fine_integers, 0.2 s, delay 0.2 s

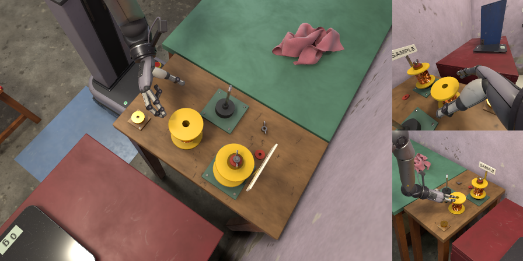R 513 -253 126, 84 7 -53, 8 -100 0, 81, tips 13 -11 103, 20 89 104, 5 90 105, -9 34 55. Base. Camera 727 -484 703, -19 31 -93, 84 54 1
51291,-25308,12610,-27118,-1045,-14978,8060,1297,-1078,10292,1993,8869,10446,544,8996,10515,-856,3386,5524,0,0,0

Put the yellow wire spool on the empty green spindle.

48284,-29472,8271,-25086,-1797,-17461,8060,1309,-1087,10265,1982,8799,10485,546,9060,10474,-855,3399,5507,-8,-7,3
